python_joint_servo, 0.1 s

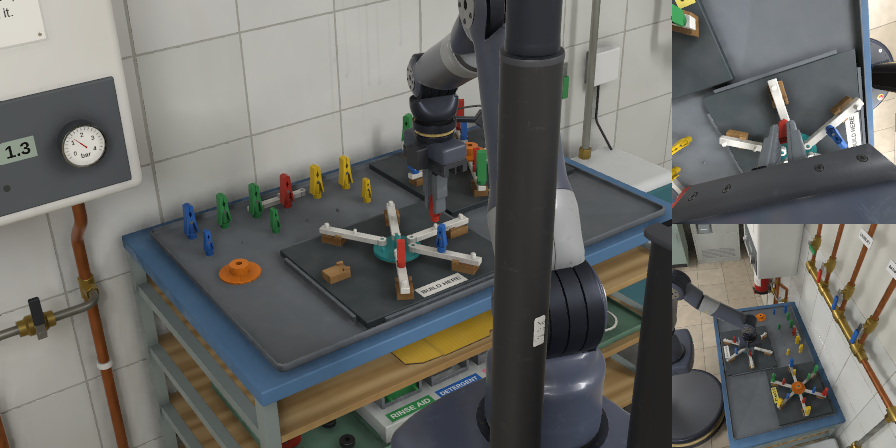R joints 19 31 86 0 62 -109, 485 -146 87, 0 0 -100, -100 -1 0, 11. Torso joints 491. Base. Camera -599 648 772, 77 -43 -47, -51 -86 -6
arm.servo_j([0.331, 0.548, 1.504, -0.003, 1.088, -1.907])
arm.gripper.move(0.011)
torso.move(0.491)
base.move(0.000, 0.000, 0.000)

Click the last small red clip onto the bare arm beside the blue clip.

arm.servo_j([0.331, 0.555, 1.505, -0.007, 1.083, -1.909])
arm.gripper.move(0.000)
